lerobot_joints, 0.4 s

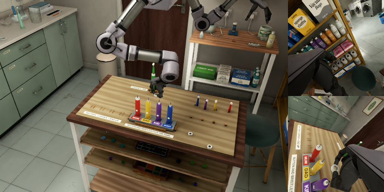R joints -43 31 128 55 -98 -116, 79 -305 183, 1 -1 -100, -70 71 -2, 9, tips 15 28 108, 22 59 110, 5 45 63, -12 42 56, -28 40 51. L joints 24 2 120 2 -107 1, 520 278 461, 0 0 -100, -100 0 0, 96, tips 15 12 123, 26 -105 124, 5 -106 125, -16 -106 122, -40 -102 103. Torso joints 781. Base. Camera 387 -1355 953, -28 77 -58, 94 34 0
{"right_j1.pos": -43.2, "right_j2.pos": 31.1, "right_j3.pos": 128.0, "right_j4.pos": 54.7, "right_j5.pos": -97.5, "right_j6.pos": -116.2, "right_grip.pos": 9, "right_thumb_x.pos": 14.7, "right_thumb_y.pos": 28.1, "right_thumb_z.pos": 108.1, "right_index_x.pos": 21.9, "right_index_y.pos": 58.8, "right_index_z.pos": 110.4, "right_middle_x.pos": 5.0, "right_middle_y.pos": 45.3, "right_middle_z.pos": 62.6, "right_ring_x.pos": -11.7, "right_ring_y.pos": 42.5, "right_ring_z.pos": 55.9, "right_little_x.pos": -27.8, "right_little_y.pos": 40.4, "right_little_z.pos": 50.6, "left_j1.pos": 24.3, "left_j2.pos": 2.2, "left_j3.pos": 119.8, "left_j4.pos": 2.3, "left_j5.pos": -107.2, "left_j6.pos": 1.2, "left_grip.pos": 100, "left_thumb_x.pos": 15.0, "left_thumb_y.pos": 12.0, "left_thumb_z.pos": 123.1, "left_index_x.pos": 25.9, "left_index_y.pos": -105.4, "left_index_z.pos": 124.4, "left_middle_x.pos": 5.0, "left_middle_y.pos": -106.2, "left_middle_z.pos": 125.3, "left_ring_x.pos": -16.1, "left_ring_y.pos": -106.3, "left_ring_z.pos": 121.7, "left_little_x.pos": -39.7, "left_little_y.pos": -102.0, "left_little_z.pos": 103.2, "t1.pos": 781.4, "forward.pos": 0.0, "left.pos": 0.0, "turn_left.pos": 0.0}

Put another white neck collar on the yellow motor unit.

{"right_j1.pos": -52.3, "right_j2.pos": 40.3, "right_j3.pos": 128.4, "right_j4.pos": 59.1, "right_j5.pos": -85.4, "right_j6.pos": -116.8, "right_grip.pos": 0, "right_thumb_x.pos": 16.2, "right_thumb_y.pos": 35.4, "right_thumb_z.pos": 105.7, "right_index_x.pos": 21.0, "right_index_y.pos": 51.1, "right_index_z.pos": 106.5, "right_middle_x.pos": 5.0, "right_middle_y.pos": 45.3, "right_middle_z.pos": 62.7, "right_ring_x.pos": -11.6, "right_ring_y.pos": 42.5, "right_ring_z.pos": 55.8, "right_little_x.pos": -27.4, "right_little_y.pos": 39.7, "right_little_z.pos": 51.2, "left_j1.pos": 24.3, "left_j2.pos": 2.1, "left_j3.pos": 119.8, "left_j4.pos": 2.1, "left_j5.pos": -107.1, "left_j6.pos": 1.1, "left_grip.pos": 100, "left_thumb_x.pos": 15.0, "left_thumb_y.pos": 12.0, "left_thumb_z.pos": 123.1, "left_index_x.pos": 25.9, "left_index_y.pos": -105.4, "left_index_z.pos": 124.4, "left_middle_x.pos": 5.0, "left_middle_y.pos": -106.2, "left_middle_z.pos": 125.3, "left_ring_x.pos": -16.1, "left_ring_y.pos": -106.3, "left_ring_z.pos": 121.7, "left_little_x.pos": -39.7, "left_little_y.pos": -102.0, "left_little_z.pos": 103.2, "t1.pos": 781.4, "forward.pos": -0.1, "left.pos": 0.1, "turn_left.pos": 0.0}
